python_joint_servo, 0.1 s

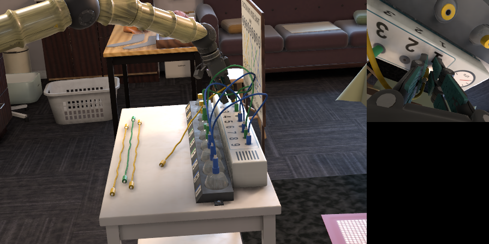R joints 106 -5 25 42 -36 -50 33, 1077 -2 901, 33 -3 -95, 8 100 0, 13. Torso joints 621. Base. Camera 303 -1841 1515, 30 90 -33, 94 -33 -6
arm.servo_j([1.846, -0.095, 0.439, 0.735, -0.627, -0.880, 0.579])
arm.gripper.move(0.013)
torso.move(0.621)
base.move(0.000, 0.000, 0.000)

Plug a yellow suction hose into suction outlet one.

arm.servo_j([1.848, -0.095, 0.440, 0.736, -0.626, -0.882, 0.578])
arm.gripper.move(0.028)
